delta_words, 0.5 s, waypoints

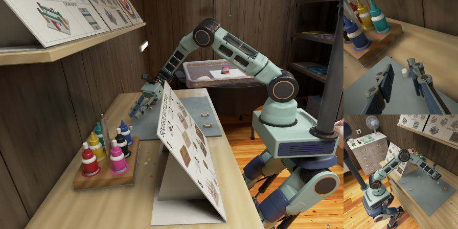R -200 416 989, -53 47 -71, -80 2 61, 30. Base. Camera 1342, -3 40 92, 100 7 0

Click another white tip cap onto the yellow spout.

R left 15 down 44 near 18 ccw 1 tipleft 1 B500500500
